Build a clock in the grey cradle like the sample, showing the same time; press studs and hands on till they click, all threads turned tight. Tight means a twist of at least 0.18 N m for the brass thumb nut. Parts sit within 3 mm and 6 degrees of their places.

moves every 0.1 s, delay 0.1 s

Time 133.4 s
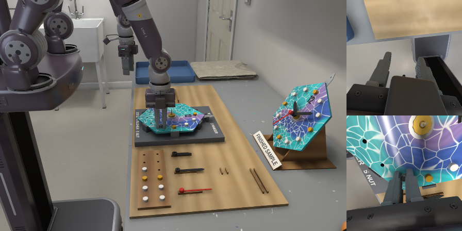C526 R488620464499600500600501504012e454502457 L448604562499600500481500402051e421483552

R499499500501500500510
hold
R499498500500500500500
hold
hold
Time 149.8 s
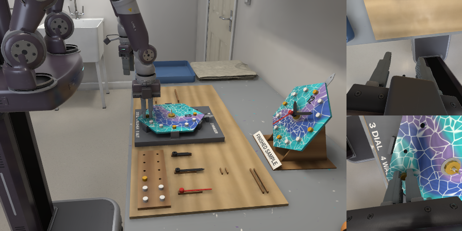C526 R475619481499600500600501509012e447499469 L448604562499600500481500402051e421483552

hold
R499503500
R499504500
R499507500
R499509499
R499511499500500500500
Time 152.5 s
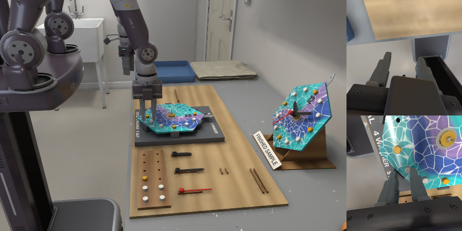C526 R479615460499600501600501509025e448495456 L448604562499600500481500402051e421483552

R511505434
R511506434
R511506435
R511507435499501500500
R511507434
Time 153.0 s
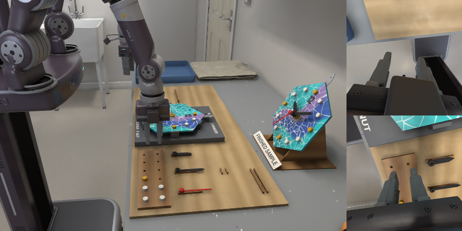C526 R484618430499600502600501509025e452499436 L448604562499600500481500402051e421483552

R511508434
R511508437498500499500
R509508443
R506510459
R503511476
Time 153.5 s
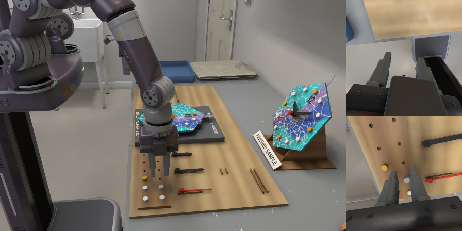C526 R489623401499600502600500508025e454508418 L448604562499600500481500402051e421483552

R501508490
hold
hold
hold
hold
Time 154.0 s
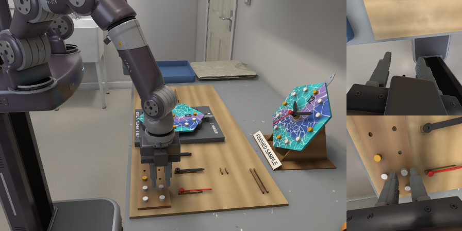C526 R490625398500600501600500508025e455510416 L448604562499600500481500402051e421483552

hold
R500499501
hold
R499499501
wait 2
R499503501
R499506501
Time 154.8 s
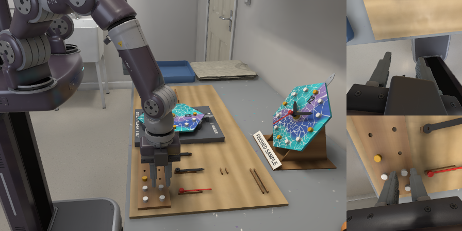C526 R490625398500600501600500508025e455510416 L448604562499600500481500402051e421483552

R499508501
R500508500
R499505500
hold
hold
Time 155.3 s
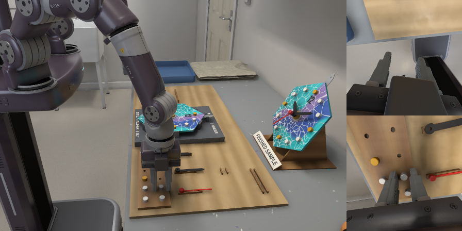C526 R490629398499600501600500508025e456513416 L448604562499600500481500402051e421483552

R499499501500500500475
hold
hold
hold
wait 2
R499494500
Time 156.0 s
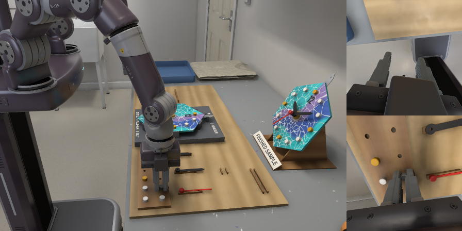C526 R490629399499600501600501508012e456513416 L448604562499600500481500402051e421483552

R499489502
R498484508
R497483517
R495484535
R492487551
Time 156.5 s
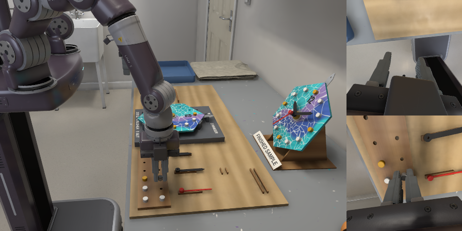C526 R488621409500600500600500508012e454506421 L448604562499600500481500402051e421483552

R490489560
R490489563
R490489563
R490489563
R490489563
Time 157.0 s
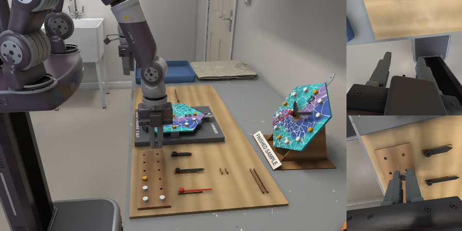C526 R484617437500600499600500509012e451497441 L448604562499600500481500402051e421483552

R490490563
R490492564
R490493564
R490495564
R490497563
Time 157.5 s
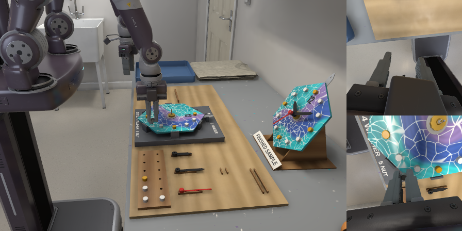C526 R480613470500600499600501509012e447494461 L448604562499600500481500402051e421483552

R490499560
R491500554
R494504537
R497509520
R499509507
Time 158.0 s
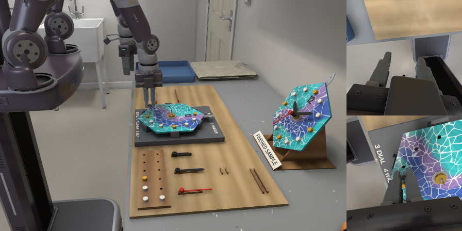C526 R477614492499600499600501508012e445498474 L448604562499600500481500402051e421483552

R499507501
hold
hold
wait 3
R499500498
hold
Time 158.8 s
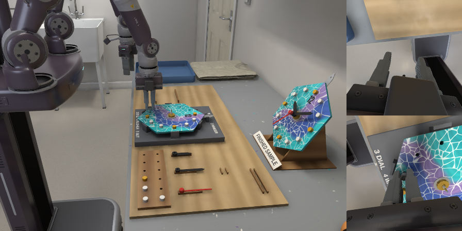C526 R477616493499600500600501508012e446499475 L448604562499600500481500402051e421483552

hold
hold
R500502500
R500505500
R499507500
R499506499
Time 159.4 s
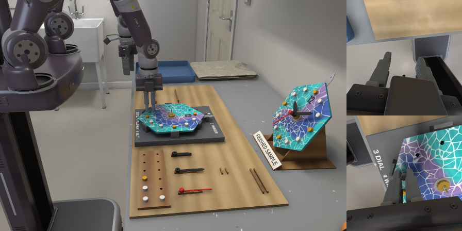C526 R477618492499600500600501508012e447500475 L448604562499600500481500402051e421483552

R499503499
hold
hold
R499502499
R499504499
R499506499
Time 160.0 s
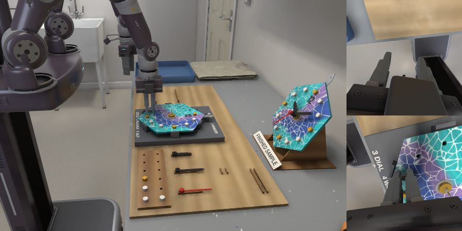C526 R477619492499600500600501508012e447501475 L448604562499600500481500402051e421483552

R499508499
R499510499
R499512499
hold
hold
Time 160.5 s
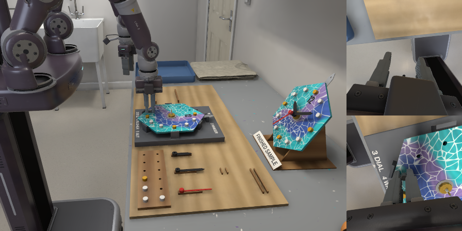C526 R477619492500600500600500508012e447501475 L448604562499600500481500402051e421483552

R499509499
R499506499
R499503499
R499501499501501500510
hold
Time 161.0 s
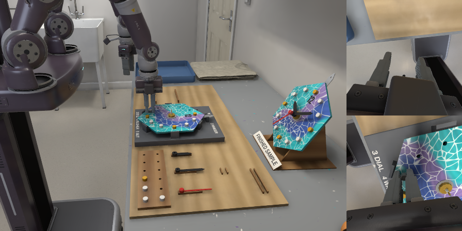C526 R477620492499600500600501508022e447501475 L448604562499600500481500402051e421483552

R500500499500500500500
hold
hold
hold
R499496500
R499491499500500500503
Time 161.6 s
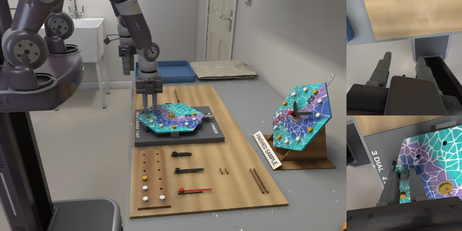C526 R477619492499600500600501508022e447501475 L448604562499600500481500402051e421483552

R499488495
R499487488
R500491469
R501496451
R502500440500501500500
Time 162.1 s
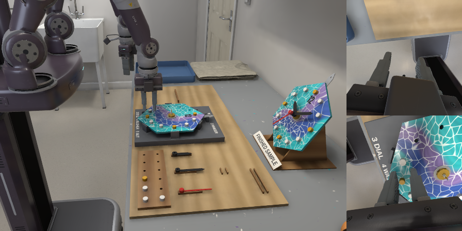C526 R477615478499600501600501508025e446496467 L448604562499600500481500402051e421483552

R502501436
R501502434
R501503434
R501505434
R501506434499501500500
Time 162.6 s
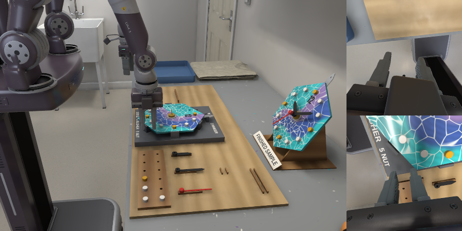C526 R478616448499600502600501507025e448495447 L448604562499600500481500402051e421483552

R501507435
R501507435
R502507434
R501507435498501500500
R501507437
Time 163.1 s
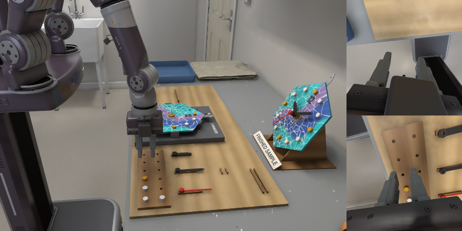C526 R479620415499600502600501506025e450500426 L448604562499600500481500402051e421483552

R501507443
R501510459
R500511477
R500507490
hold
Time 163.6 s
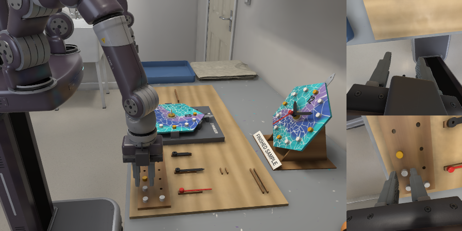C526 R479625397499600501600501505025e450506415 L448604562499600500481500402051e421483552

R499499500
hold
hold
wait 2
R499499502
hold
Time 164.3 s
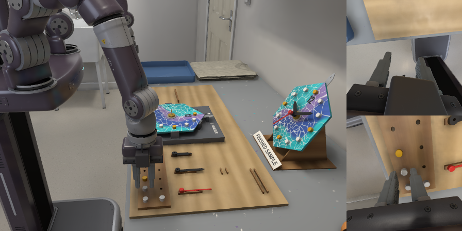C526 R479625397499600501600501505025e450506415 L448604562499600500481500402051e421483552

hold
hold
R500503500
R500507500
R499509500
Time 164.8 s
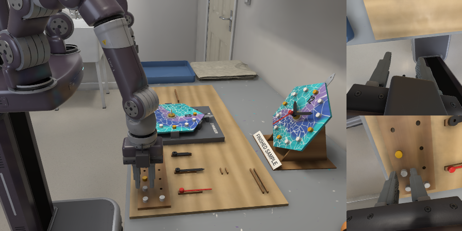C526 R479626397499600501600501505025e451508415 L448604562499600500481500402051e421483552

R499508500
R499504500
hold
hold
R499499501500500499475
hold
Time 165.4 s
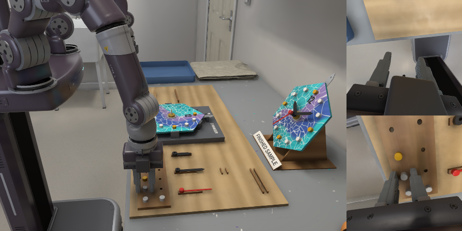C526 R479629397499600501600501505025e452509414 L448604562499600500481500402051e421483552

hold
hold
hold
hold
hold
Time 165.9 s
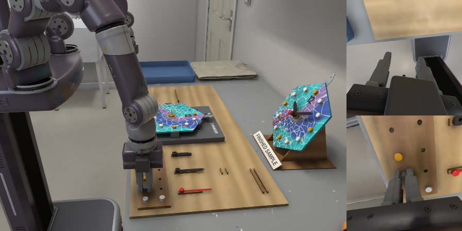C526 R479629397500600501600500505011e451509414 L448604562499600500481500402051e421483552

hold
R499494500
R499488502
R500483509
R500481519
R501483538
R501486557
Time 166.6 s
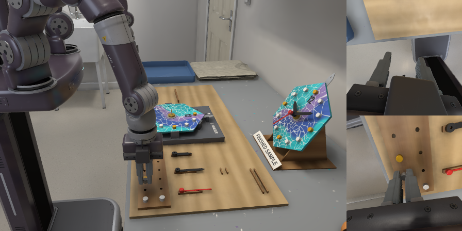C526 R480622403500600500600500505011e450502421 L448604562499600500481500402051e421483552

R502489567
R501489569
R501489569
R501489568
R502490568
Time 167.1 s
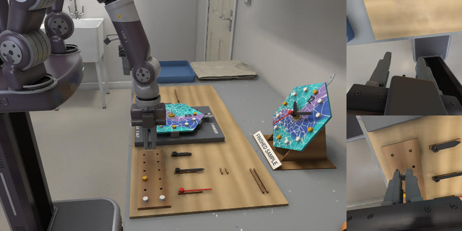C526 R481616436500600499600500505011e449496443 L448604562499600500481500402051e421483552

R502491569
R502493569
R501495569
R501496569
R502497569
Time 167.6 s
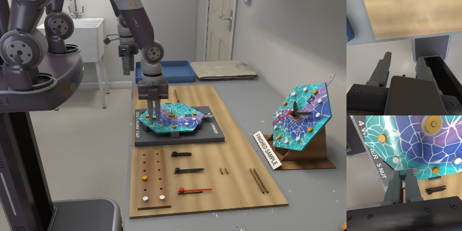C526 R482613471500600499600500505011e447496463 L448604562499600500481500402051e421483552

R502498567
R502500562502501500500
R501505544
R500509526
R500509511
